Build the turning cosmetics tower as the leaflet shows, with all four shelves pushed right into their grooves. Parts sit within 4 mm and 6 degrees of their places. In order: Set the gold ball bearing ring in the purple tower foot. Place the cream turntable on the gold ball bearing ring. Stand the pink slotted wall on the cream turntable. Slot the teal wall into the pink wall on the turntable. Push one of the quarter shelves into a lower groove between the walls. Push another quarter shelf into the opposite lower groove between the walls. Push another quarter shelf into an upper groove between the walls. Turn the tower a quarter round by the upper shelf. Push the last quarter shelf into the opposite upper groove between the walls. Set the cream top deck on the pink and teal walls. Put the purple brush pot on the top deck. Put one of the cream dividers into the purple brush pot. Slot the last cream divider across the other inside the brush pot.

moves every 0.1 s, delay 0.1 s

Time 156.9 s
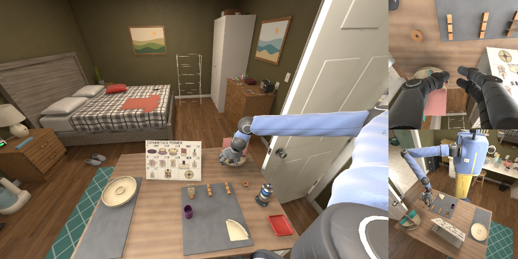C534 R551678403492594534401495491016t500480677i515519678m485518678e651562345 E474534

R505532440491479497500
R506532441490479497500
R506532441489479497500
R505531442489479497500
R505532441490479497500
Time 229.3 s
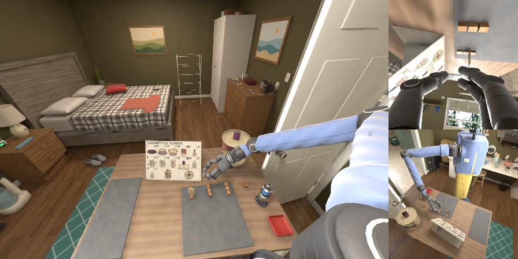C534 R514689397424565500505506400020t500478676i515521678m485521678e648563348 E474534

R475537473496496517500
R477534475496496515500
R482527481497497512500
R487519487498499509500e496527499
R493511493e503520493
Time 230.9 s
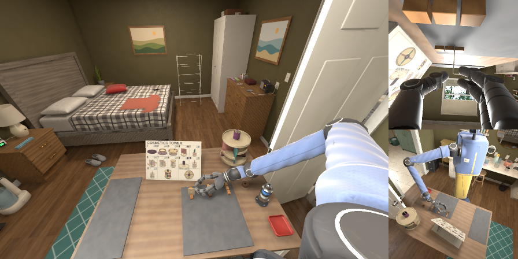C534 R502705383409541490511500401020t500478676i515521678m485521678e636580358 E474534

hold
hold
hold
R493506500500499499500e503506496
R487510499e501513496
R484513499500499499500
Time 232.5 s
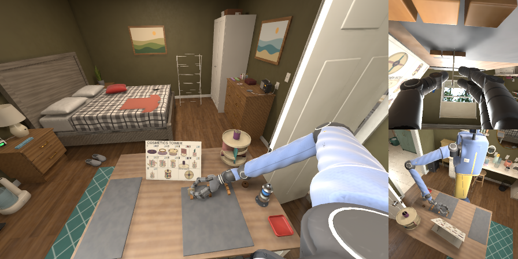C534 R494712382410542489512500401020t500478676i515520678m485520678e631586361 E474534

Rt500504500i500495500m500495500
Rt500504500i500495500m500495500
Rt500504500i500495500m500495500
Rt500504500i500495500m500495500
Rt500504500i500495500m500495500
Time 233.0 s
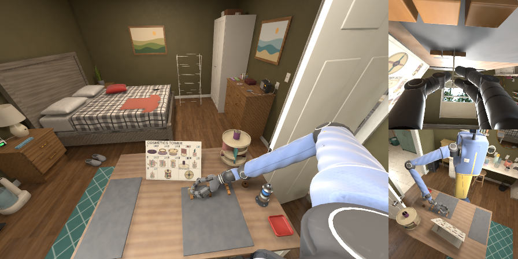C534 R494712382410542489512500401004t500485676i515512678m485512678e631586361 E474534

Rt500504500i500495500m500495500
Rt500502500
Rt500502499i500498499m500498499
Rt500505497i500496497m500496497
Rt500508496i500495497m500495497
Rt500507497
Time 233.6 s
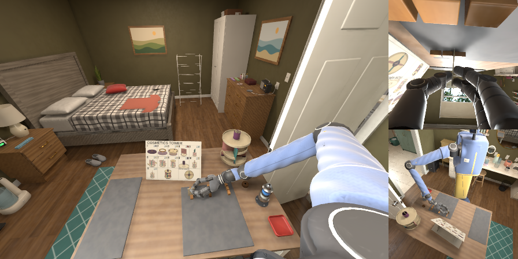C534 R494712382410542489512500401000t500487676i515509678m485509678e631586361 E474534

hold
hold
R498499500501499499500
R497497499501499497500
R494496499501499492500e510491494
R493496500502500488500e511490493
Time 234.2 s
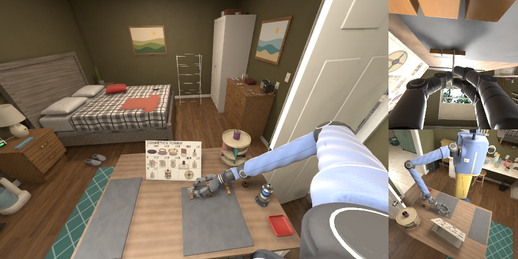C534 R494710381412547488513500401000t500488676i515509678m485508678e632584361 E474534

R491494500502500485500
R490495499502500482500
R488496499502499480500
R488497499502499479500
R489498500502500479500
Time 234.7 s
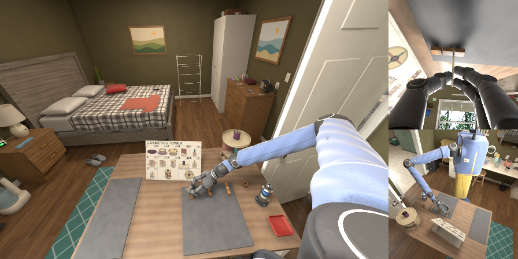C534 R490708381428569491514501401000t500488676i515509678m485508678e630579364 E474534

R489499500502500479500
R489501500502500479500
R488502499502499479500e465485524
R488503499501500479500e459482526
R489503499502500479500e455484525
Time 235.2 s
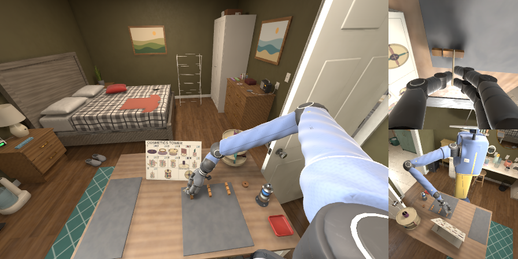C534 R487708380456590494514500401000t500488676i515509678m485508678e613572377 E474534

R490504499502500478500
R492506499502500478500
R493507500502500478500
R494508499502500479500
R495509499502500479500
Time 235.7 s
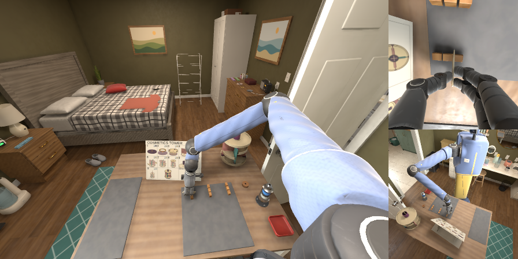C534 R485710380491600498514500401000t500488676i515509678m485508678e581566390 E474534

R497510500502500478500
R498511501502500478500e438498508
R500512500502500479500
R500512500502500480500
R501511500502500482500e447504498
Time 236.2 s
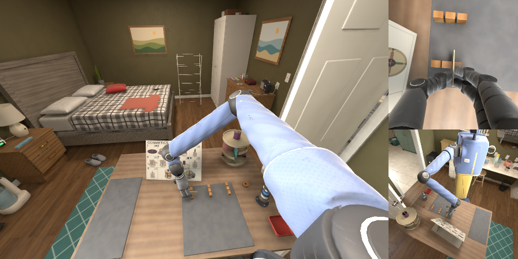C534 R486715380526597502513499401000t500488676i515509678m485508678e546566396 E474534

R500509500502500486500e459501497
R500508500501500490500e477501498
Re495504500
R500504500
R500502500500500499500
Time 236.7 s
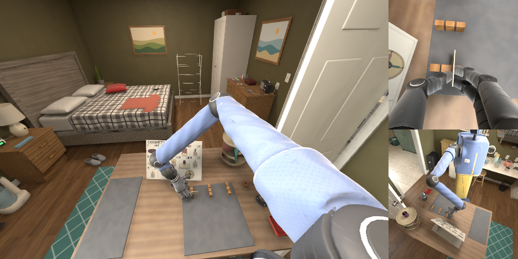C534 R488716381542591504513499401000t500488676i515509678m485508677e525567395 E474534

hold
hold
R498503500
R498504500
R499505500
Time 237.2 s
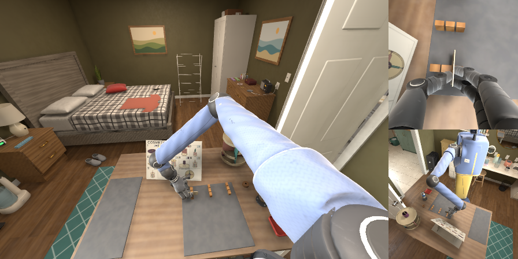C534 R487717381543590504513499401000t500488676i515509678m485508677e523568394 E474534

R499505500
R499501500
hold
hold
hold
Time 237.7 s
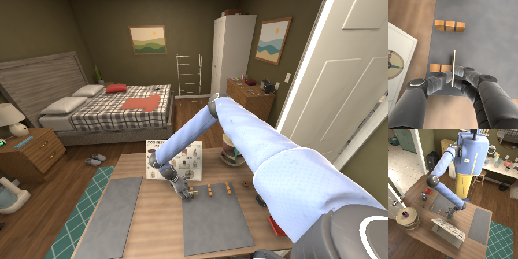C534 R487717381543590504513499401000t500488676i515509678m485508677e523568395 E474534

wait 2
Rt500504499i500497499m500498500
Rt500501500i500499500m500499500
Rt500499500i500501500m500501500
Rt500497500i500503500m500503500
Rt500496500i500504500m500504500
Rt500493500i500508500m500509500
Rt500494500i500508500m500509500
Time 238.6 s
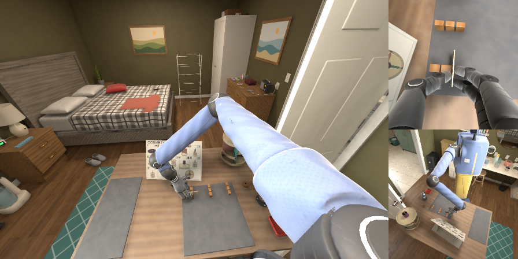C534 R487717381543590504513499401008t500482676i515514678m485513678e523568395 E474534

Ri500507500m500507500
Rm500504500
hold
hold
hold
R501500501500500505500
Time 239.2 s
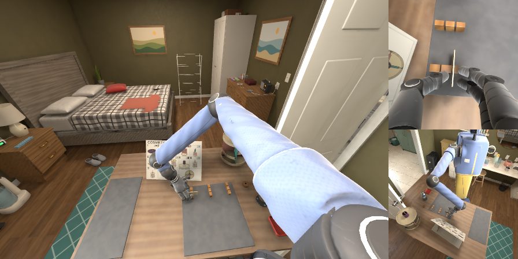C534 R487717381543590504513499401019t500478676i515521678m485520678e523568395 E474534

R504498502499500511500
R508496502498500517500e573481505
R509496502497500520500e585480502
R508496502497500521500
R508498502497501522500
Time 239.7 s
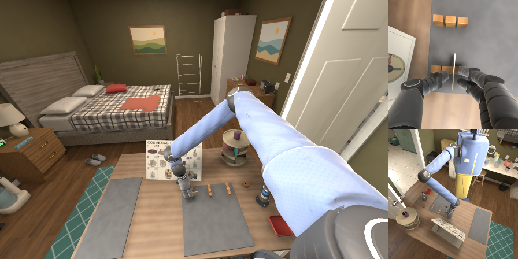C534 R490715381520598502514499401019t500478676i515521678m485520678e544561397 E474534

R507496503498501522500
R509500502498501522500
R509501501497500523500e601509470
R509501502497500523500
R509501503498500524500
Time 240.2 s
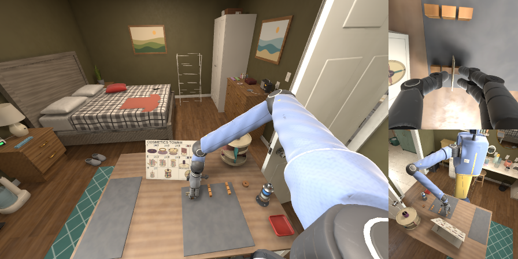C534 R493715381482598497513499401019t500478676i515521678m485520678e585564389 E474534

R511505502497501526500
R512505503497501530500
R513506504497501530500
R512506504497501528500
R509506503498500523500
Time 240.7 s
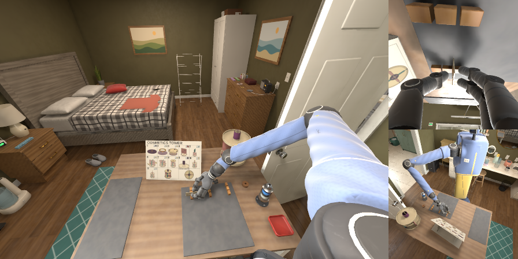C534 R497716382437577491512499401019t500478676i515521678m485520678e625575369 E474534

R507506503499500517500e530518473
R503504502499501511500e522516479
R501503501
hold
hold
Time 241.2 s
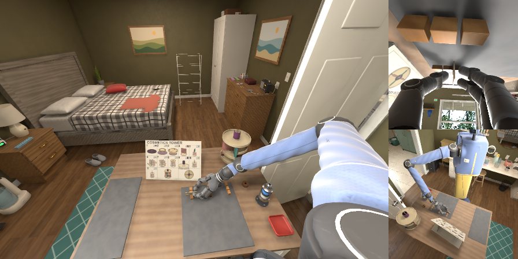C534 R499717382425565491512500401019t500478676i515521678m485520678e631581362 E474534

hold
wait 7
R498501500
hold
R498501500
hold
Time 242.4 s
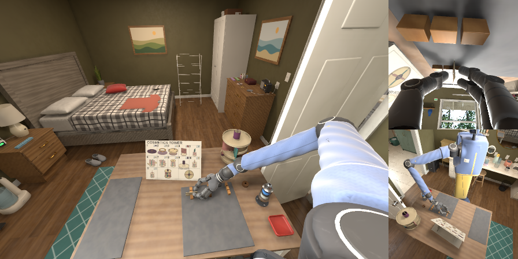C534 R499717382425565491512500401019t500478676i515521678m485520678e631581362 E474534

hold
R497506500500500501500
R496510499
R496509499
hold
hold
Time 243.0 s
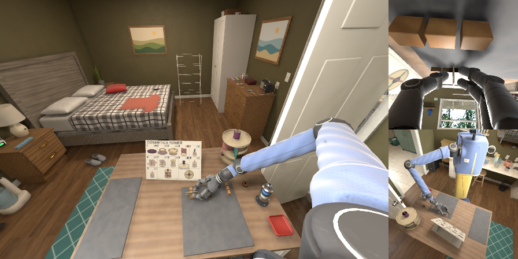C534 R498719382424564491512500401019t500478676i515521678m485520678e630582363 E474534

Rt500504500i500496500m500496500
Rt500505500i500495500
Rm500496500
Rt500505500i500495500m500495500
Rt500505500i500495500
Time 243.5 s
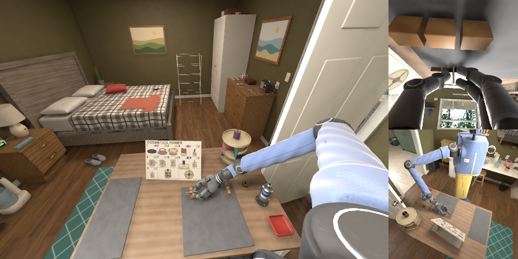C534 R498719382424564491512500401010t500483676i515516678m485516678e630583363 E474534

Rt500505500i500495500m500495500
Rt500505500i500495500m500495500
Rt500505500i500495500m500495500
Rt500501500i500499500m500499500
Rt500503498i500498498m500498498
Rt500506496i500495497m500496497
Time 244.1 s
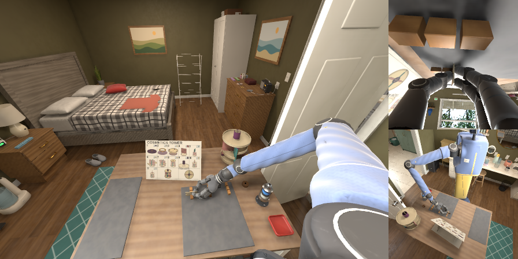C534 R498719382424564491512500401000t500489677i515511679m485511679e630583363 E474534

Rt500508496i500494497m500494497
Rt500507497
Ri500495498
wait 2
R499494500
R499486500
